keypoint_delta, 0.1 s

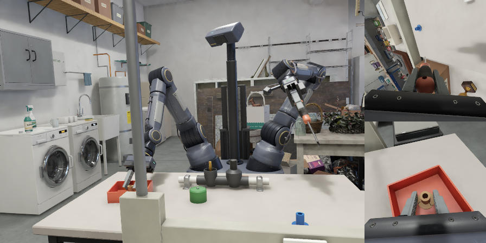R -205 336 1044, -31 67 -68, -91 0 41, 33. L 416 91 1037, 3 67 -74, 45 65 61, 32. Base. Camera 373, -1 10 99, 100 5 0

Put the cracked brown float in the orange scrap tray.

R500500500504499498495499501 L500500500496494495504505505 B500500500
